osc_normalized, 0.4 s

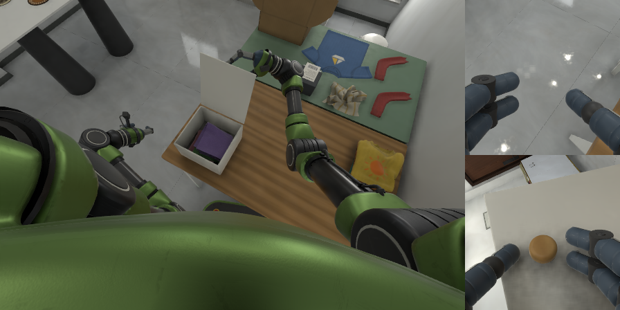R 605 94 307, -32 94 -14, -24 -23 -94, 40, tips 0 -29 146, 12 28 147, -12 28 147. L 409 458 135, 63 27 -73, 22 -96 -17, 40, tips 0 29 146, 12 -28 146, -12 -28 147. Base. Camera 89 9 821, 35 5 -93, 15 -99 0

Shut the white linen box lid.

[0.000, 0.000, 0.000, 0.000, 0.000, 0.000, 0.62, 0.000, 0.038, 0.000, 0.000, -0.030, 0.000, 0.000, -0.032, 0.000, 0.000, 0.000, 0.000, 0.000, 0.000, 0.000, 0.36, 0.000, 0.000, 0.000, 0.000, 0.000, 0.000, 0.000, 0.000, 0.000, 0.000, 0.000, 0.000]
